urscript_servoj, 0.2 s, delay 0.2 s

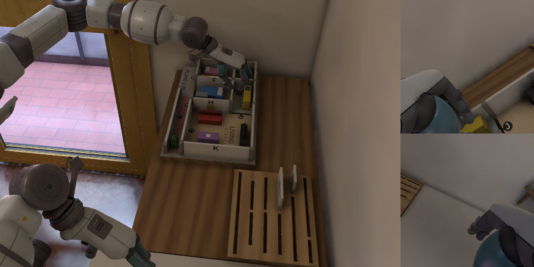R joints 124 43 -76 127 62 -98 81, 651 -74 250, 0 -1 -100, 100 -5 1, 119, tips 21 -14 152, 30 130 154, 6 130 155. L joints 143 95 -116 90 79 -38 11, 674 772 109, 17 5 -98, -97 -19 -18, 15, tips 21 -40 153, 30 -75 154, 6 -76 154. Torso joints 357. Base. Camera 947 -425 1042, -23 68 -70, 95 33 0
servoj([2.1612, 0.7573, -1.3312, 2.2145, 1.0838, -1.7033, 1.4157]) # right
rq_move(0) # right
set_thumb([0.021, -0.014, 0.152]) # right
set_index([0.030, 0.130, 0.154]) # right
set_middle([0.006, 0.130, 0.155]) # right
servoj([2.5004, 1.6558, -2.0198, 1.5733, 1.3783, -0.6684, 0.2000]) # left
rq_move(223) # left
set_thumb([0.021, -0.040, 0.153]) # left
set_index([0.030, -0.075, 0.154]) # left
set_middle([0.006, -0.076, 0.154]) # left
set_torso([0.357])
set_base([0.000, 0.000, 0.0000])

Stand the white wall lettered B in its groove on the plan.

servoj([2.4448, 1.5501, -1.9849, 1.6630, 1.1749, -0.6672, 0.5145]) # left
rq_move(220) # left
set_thumb([0.021, -0.040, 0.154]) # left
set_index([0.030, -0.076, 0.154]) # left
set_middle([0.005, -0.076, 0.154]) # left
set_base([0.000, 0.000, -0.0002])
